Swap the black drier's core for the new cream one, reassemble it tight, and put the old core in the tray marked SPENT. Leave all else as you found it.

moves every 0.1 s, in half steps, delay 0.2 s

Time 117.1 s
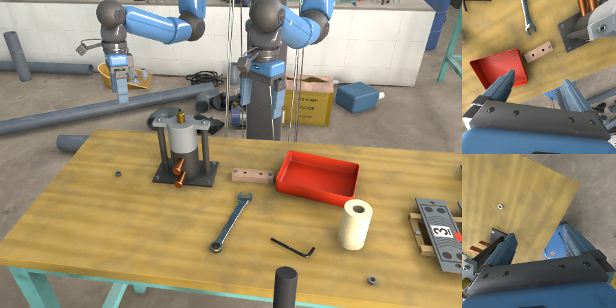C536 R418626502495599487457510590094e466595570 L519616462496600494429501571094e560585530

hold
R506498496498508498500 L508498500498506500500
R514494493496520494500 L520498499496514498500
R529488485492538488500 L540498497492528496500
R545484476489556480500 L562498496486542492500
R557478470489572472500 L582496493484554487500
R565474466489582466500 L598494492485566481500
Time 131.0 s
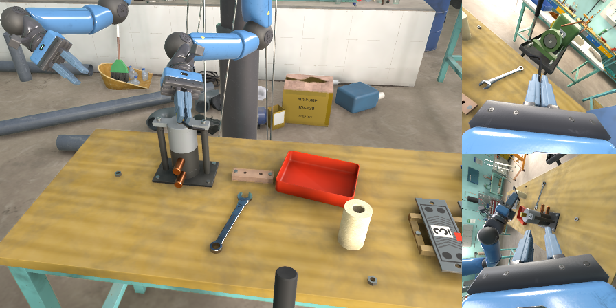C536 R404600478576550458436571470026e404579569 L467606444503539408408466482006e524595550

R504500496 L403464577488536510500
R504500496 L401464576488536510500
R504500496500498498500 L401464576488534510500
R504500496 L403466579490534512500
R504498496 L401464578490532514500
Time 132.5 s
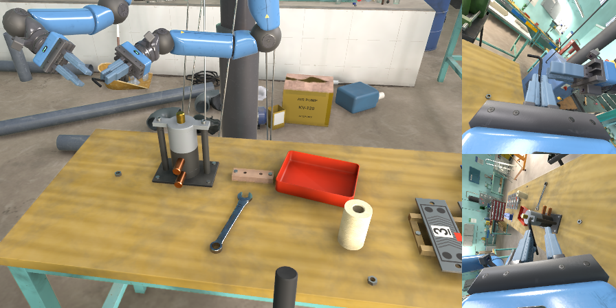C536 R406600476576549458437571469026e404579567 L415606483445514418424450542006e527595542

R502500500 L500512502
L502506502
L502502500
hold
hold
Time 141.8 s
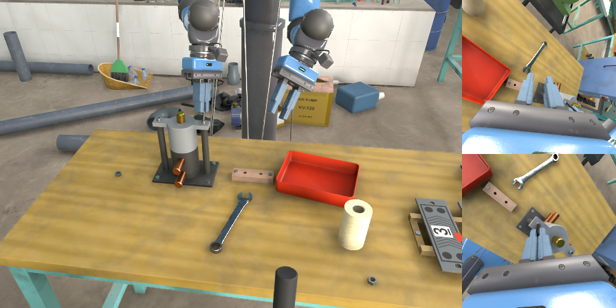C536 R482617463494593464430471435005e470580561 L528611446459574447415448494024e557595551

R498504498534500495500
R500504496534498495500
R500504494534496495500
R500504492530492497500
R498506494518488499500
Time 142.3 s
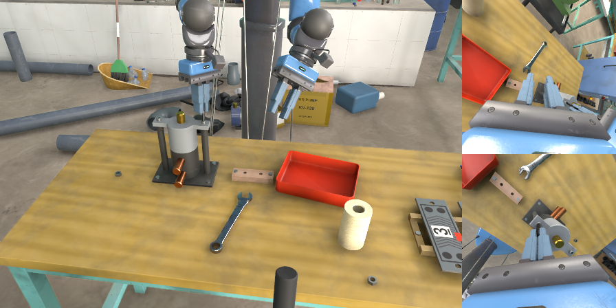C536 R481617462499600491430493429005e470567545 L528611446459574447415448494024e557595551

R500508496506484498500
R500508498502482498500
R500504498500478500500
R500504498500466500500
R500506496500456500500
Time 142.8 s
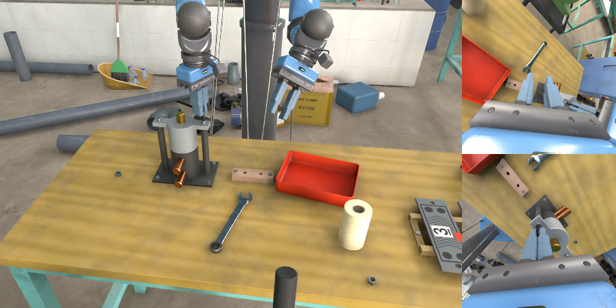C536 R481617461499600500445499417005e470561540 L528611446459574447415448494024e557595551

R500506498500468500500
hold
R502506500
hold
R502506500500496498500
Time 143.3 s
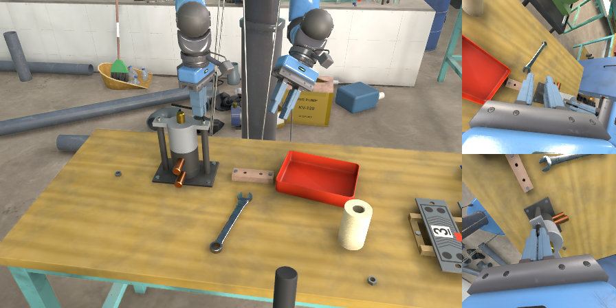C536 R481617460499600499460499408005e470560540 L528611446459574447415448494024e557595551

R500504498500474498500
R500502496502446500500
R500500494502418500500
R502500492500400500500
R504500492500392500500
R504500492500390500500
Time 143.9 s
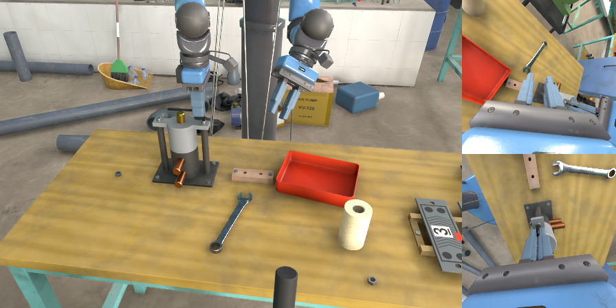C536 R480617459499600500507500400005e470559538 L528611445459574447415448494024e557595551

R506500494502390500500
R508500496502390500500
R510500498502390500500
R510500500502390500500
R510500502502390500500
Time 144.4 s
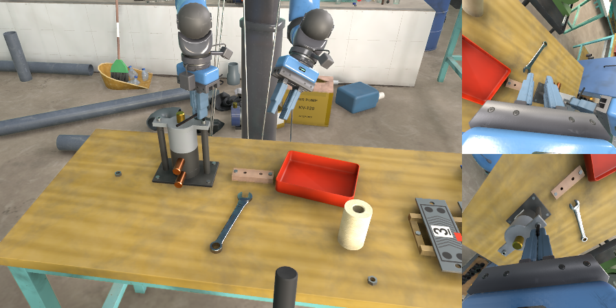C536 R482617457499600499590500456005e471556536 L528611445459574447415448494024e557595551

R510500504502390500500
R508500506502390500500
R508500508502390500500
R506500510502392500500
R504500510502390500500
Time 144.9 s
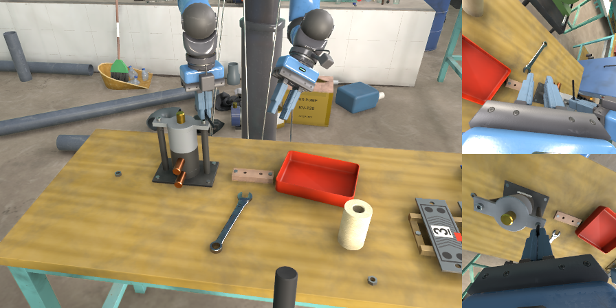C536 R485617457500600499583501555005e472556537 L528611445459574447415448494024e557595551

R502500512502390500500
R500500512500390500500
R498500512500390502500
R496500512500390502500
R494500510502392502500
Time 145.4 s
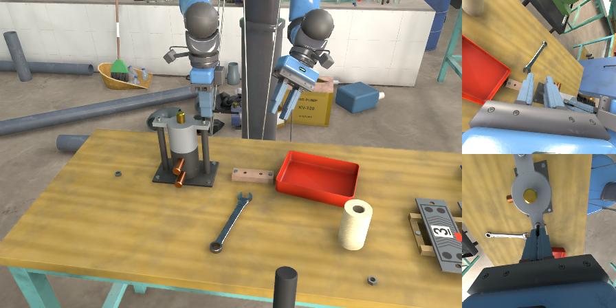C536 R486617459500600499494501600005e472559539 L528611445459574447415448494024e557595551

R492500508502392502500
R490500508500390500500
R490500506500394500500
R492500504500410502500
R494500502500432502500
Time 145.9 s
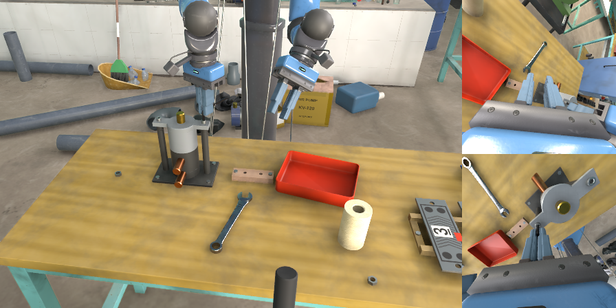C536 R484617462500600499411501546005e471562541 L528611446459574447415448494024e557595551

R496496500500464500500
R498490500500488500500
R498484500
R500482500500504500500
R498488504500518500500
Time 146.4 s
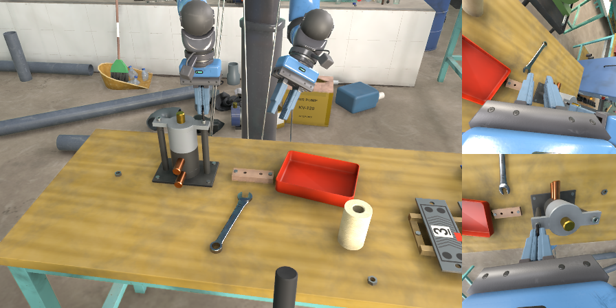C536 R483616462500600500400500506005e471562541 L528611445459574447415448494024e557595551

R496496506500538500500
R494498508500566500500
R494498512500590500500
R492498512498602500500
R488496512498604500500
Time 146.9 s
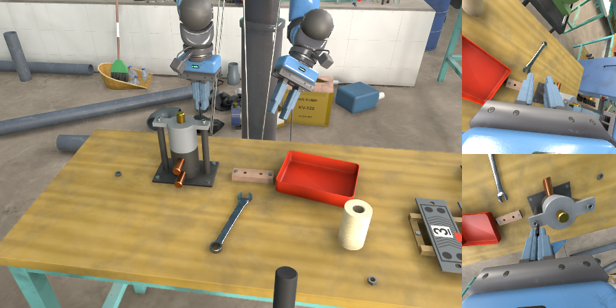C536 R482614463500600500410500543005e470564543 L528611445459574447415448494024e557595551

R486496509498604498500
R486496507496604498500
R484496507496604498500
R484496509496604498500
R482496505496604496500
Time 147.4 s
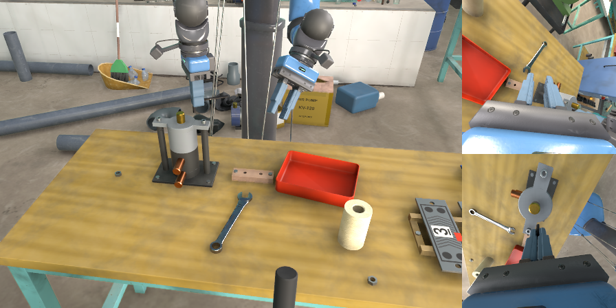C536 R478613466500600497496503600005e469568546 L528611446459574447415448494024e557595551

R480496505496602496500
R476496505494602496500
R474498503492604494500
R474498503492604492500
R472498503492602492500
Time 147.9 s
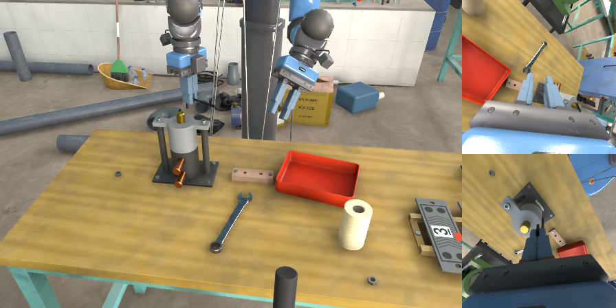C536 R473612467499600493575506566005e466572550 L528611445459574447415448494024e557595551

R470498503492602490500
R472498505490604488500
R472498503488604488500
R472500503489602486500
R472502505489602484500
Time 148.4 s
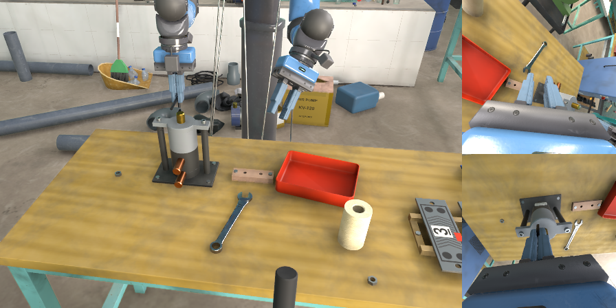C536 R464612468498599485594497465005e463576554 L528611445459574447415448494024e557595551

R472502505489602482500
R472502503487600482500
R474502503487600480500
R478504503485600475500
R478504503483600473500
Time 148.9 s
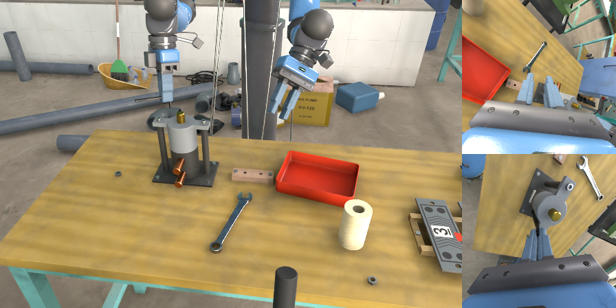C536 R457613469496597476523478405005e460580559 L528611445459574447415448494024e557595551

R480506503483600471500
R484504503485594471500
R488502502489568480500
R492502502492542488500
R496502500494524492500
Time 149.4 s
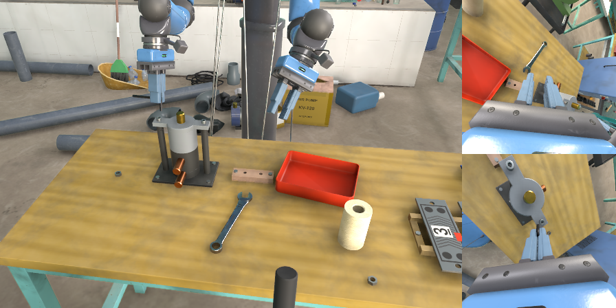C536 R452614470495594467443470423005e458584565 L528611446459574447415448494024e557595551

R498500500496512496500
hold
R500500502500502500500
hold
hold
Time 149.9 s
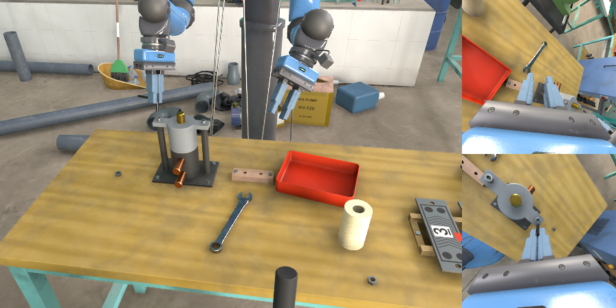C536 R451614470494593464430471435005e458584567 L528611445459574447415448494024e557595551

hold
R502502494
R502506488
R503506486
R503506486
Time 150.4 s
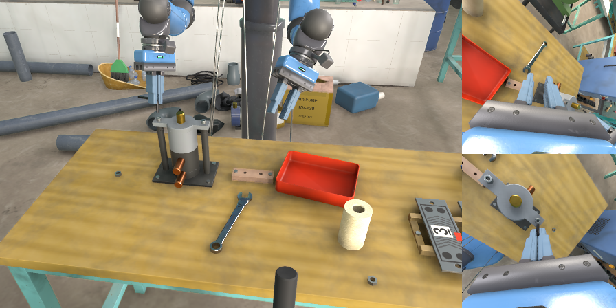C536 R451615469494593464430471435005e458584566 L528611446459574447415448494024e557595551

R502506492500498500500
R502508498
R500508502
R500506502
R500504504
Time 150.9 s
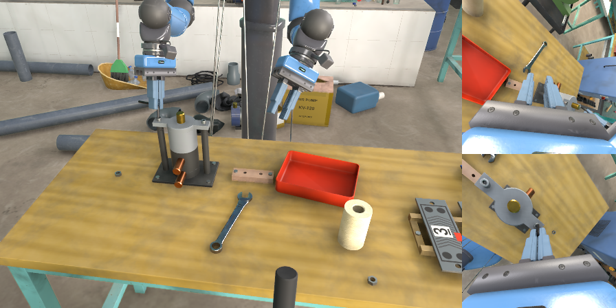C536 R452617467495593464430471434005e458583565 L528611445459574447415448494024e557595551

R502504506
R502502504
R504502504504500498500
R502500502516500497500
R498500500528500495500
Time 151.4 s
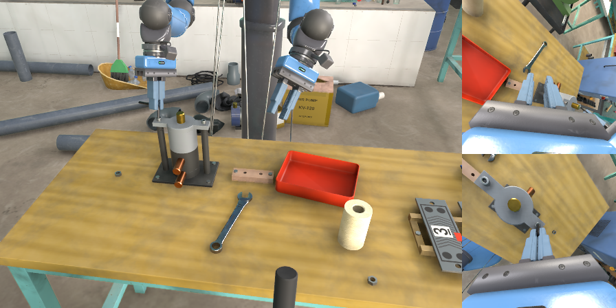C536 R452618467495593464430471435005e458584565 L528611445459574447415448494024e557595551

R498498498532500495500
R500500496532500497500
R500500492532496497500
R498500492530492495500 L500500500
R498502494518488497500
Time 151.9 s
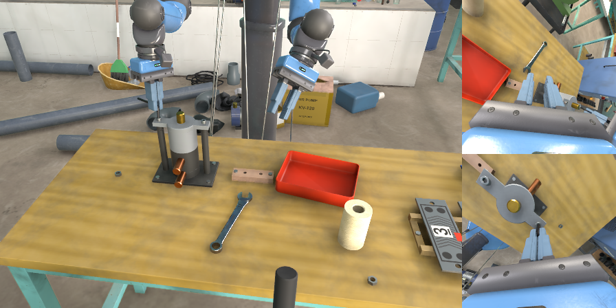C536 R452617466498600492430493429005e457571549 L528611446459574447415448494024e557595551

R498504496506484500500
R500506496500482500500
R500502498498478500500
R500502496498466500500
R498502496500456500500
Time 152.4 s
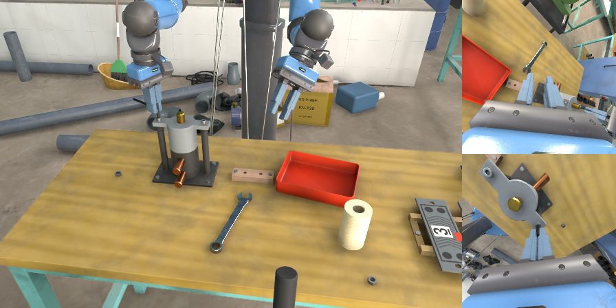C536 R451617465500600500442500418005e456566544 L528611446459574447415448494024e557595551

R500502496500468500500
hold
hold
hold
R500502498500482498500
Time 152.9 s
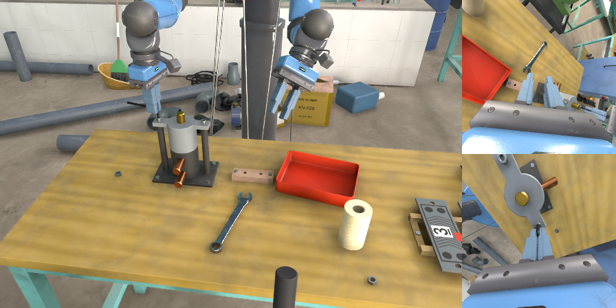C536 R451617465499600500461500408005e456566544 L528611446459574447415448494024e557595551

R500500496500460498500
R500500494500430500500
R502500492500406500500
R504500490500394500500
R504500492500392500500
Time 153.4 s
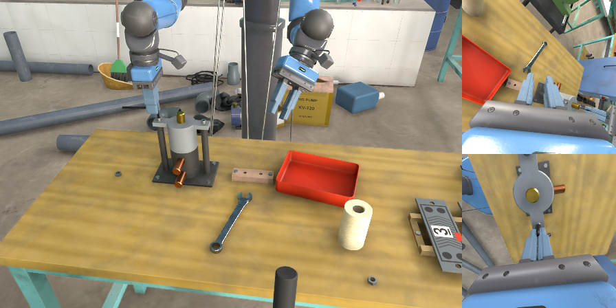C536 R451617463500600500510500400005e456565543 L528611445459574447415448494024e557595551

R506500492500392498500
R508500494500392498500
R510500496500392500500
R510500498502390500500
R510500500502392500500
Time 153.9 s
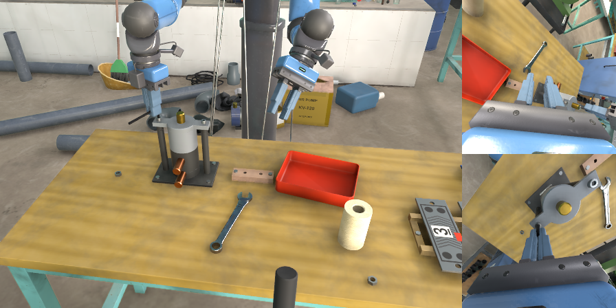C536 R452617461500600499590500457005e457563541 L528611445459574447415448494024e557595551

R510500504500392500500
R510500506500392500500
R510500508502392500500
R508500508502392500500
R506500510502392500500
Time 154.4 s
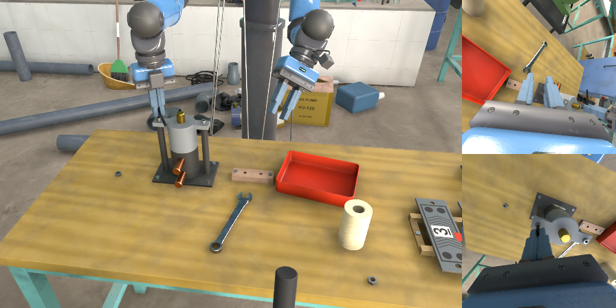C536 R455617461499600499583501555005e458563542 L528611445459574447415448494024e557595551

R504500512502392500500
R502500512502392500500
R500500512502392500500
R498500512500392500500
R494500512500392500500
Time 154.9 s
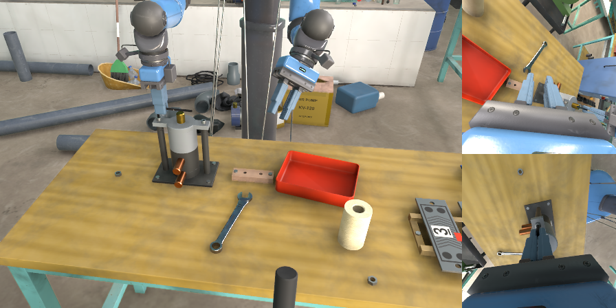C536 R456617464500600500496500600005e458565543 L528611445459574447415448494024e557595551

R494500510500392502500
R492500508500390502500
R490500506500396502500
R492500504500420500500
R494500502500446500500
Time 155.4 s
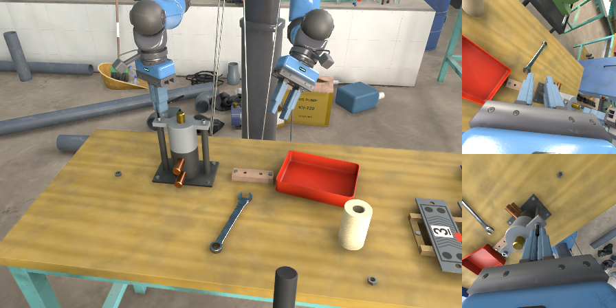C536 R455617466500600500409500542005e458568545 L528611446459574447415448494024e557595551

R496496500500472502500
R498490500
R498484500500500500500
R498482500
R500488500
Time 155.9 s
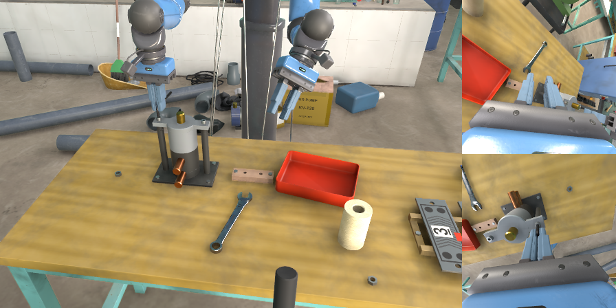C536 R454615466500600500403500525005e457568545 L528611445459574447415448494024e557595551

hold
hold
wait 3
R502500502
hold
hold
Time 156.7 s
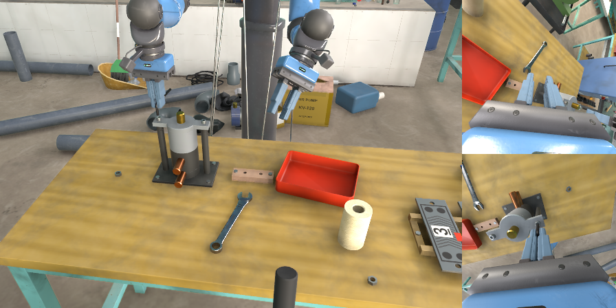C536 R454614466500600500403500525005e457567545 L528611445459574447415448494024e557595551

hold
R498492500 L486500505502506496500
R496484502496502500500 L468502511506512490500
R488486506492504498500 L443506516513518484500
R480492509486508495500 L423508523519524477500
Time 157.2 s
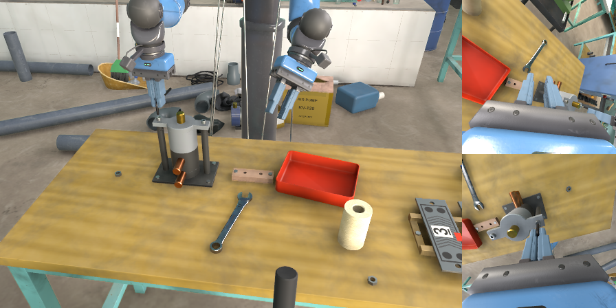C536 R454613466500600498403500526005e457568546 L525611447459577451413451497024e556595550

R470496513480510491500 L405508529523532469500
R461500519474512491500 L395508532525534463497
R451502522470516489500 L393508534529532459500
R447502526468520489500 L397506534532530457500
R443500528468522487500 L409504531529526461500
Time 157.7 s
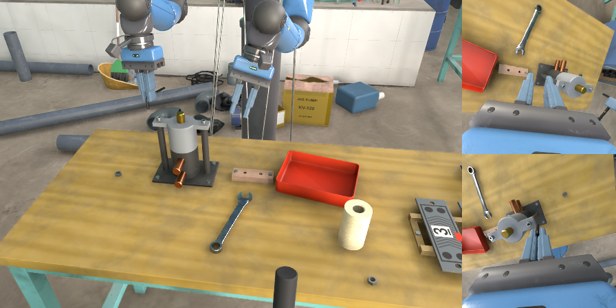C536 R443612471507596475408516536005e453579559 L496614455479596483403482517024e544589534

R443500528468522487500 L427506525523520467500
R441500530468524487500 L459512517515512479500
R441500532470524487500 L486516507
R447500528474522489500 L500514502
R455498524480520491500 L502510502500500500500
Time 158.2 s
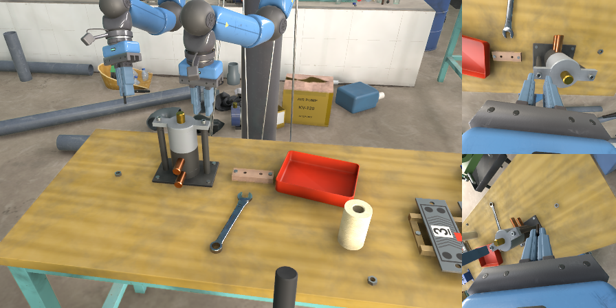C536 R428612478510585449420537546005e449589579 L483617460500600500404500528021e528579523

R461498521484518493500
R467500515486514493500
R474502513488512494500
R480500509492508496500
R490500506496504498500
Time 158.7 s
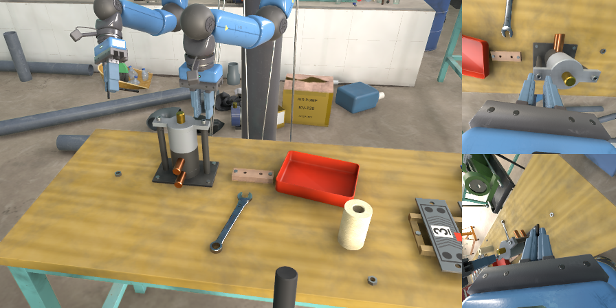C536 R418612483507576435430550551005e449593589 L483619460500600500404500528021e528580523

hold
hold
hold
L500500500
hold
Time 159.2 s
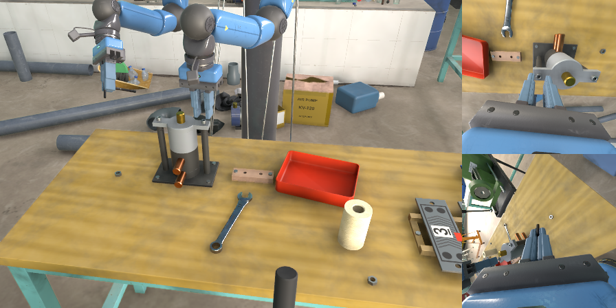C536 R417612484506574433432552552005e449593590 L483619460500600500404500528021e528580523

L500502500
L500504498
L502510498
R500498500 L502516498
L500518500
L500516500
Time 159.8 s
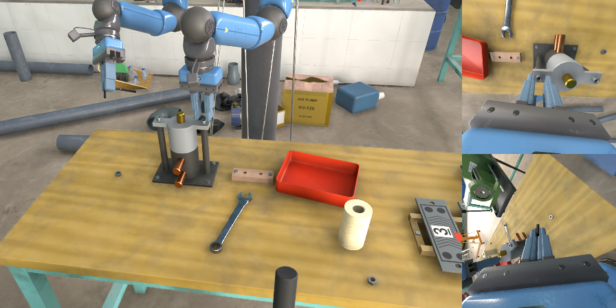C536 R417612484506574433432552552005e449593590 L483621459500600500404500528021e528580523

L500510500
hold
hold
L500498502500500500479
hold
L500500500
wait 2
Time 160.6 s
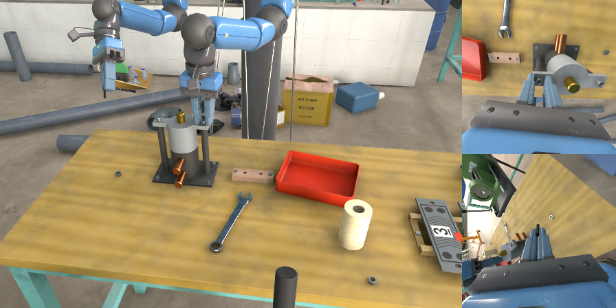C536 R417612484506574433432552552005e449593590 L483623459500600500404500528021e528580524

hold
hold
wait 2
L500498500500482500500
L500498500500458500500
L500498500500430500500
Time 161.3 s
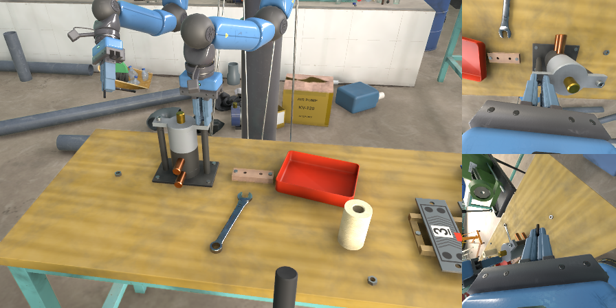C536 R417612484506574433432552552005e449593590 L483623459500600500403500522012e528580524

L500498500500406500500
L500498500500396500500
L500498500500394500500
L502498500500392500500
L502498500500392500500
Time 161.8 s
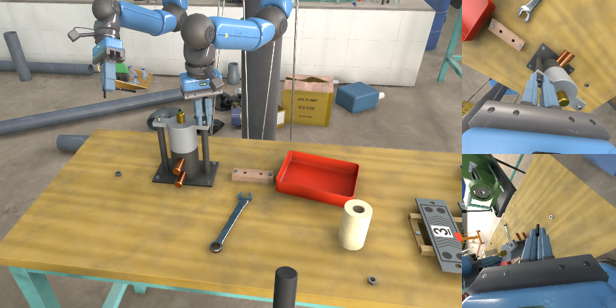C536 R417612484506574433432552552005e449593590 L483623459500600500413500450012e528580524

L502498500500394500500
L500498500500394500500
L500498500500392500500
L500498500500392500500
L502498500500394500500
